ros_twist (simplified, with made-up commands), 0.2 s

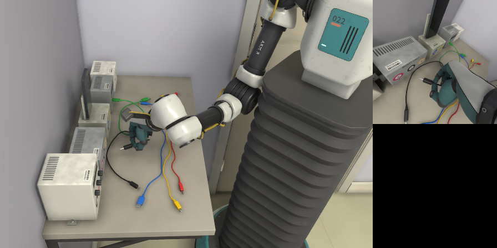R 406 -369 70, 26 -5 -97, -43 -90 -7, 0, tips 17 37 106, 19 53 108, 6 44 65, -10 43 58, -22 41 52. Base. Camera 895 160 786, -62 -44 -65, -64 77 9

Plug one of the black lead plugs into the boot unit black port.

twist: {linear: {x: 0.005, y: 0.005, z: -0.040}, angular: {x: -0.17, y: -0.09, z: -0.69}}
gripper: {position: 0.000}
thumb: {thumb_x: 0.000, thumb_y: 0.000, thumb_z: 0.000}
index: {index_x: 0.000, index_y: 0.000, index_z: 0.000}
middle: {middle_x: 0.000, middle_y: 0.000, middle_z: 0.000}
ring: {ring_x: 0.000, ring_y: 0.000, ring_z: 0.000}
little: {little_x: 0.000, little_y: 0.000, little_z: 0.000}
cmd_vel: {linear: {x: 0.000, y: 0.000}, angular: {z: 0.00}}
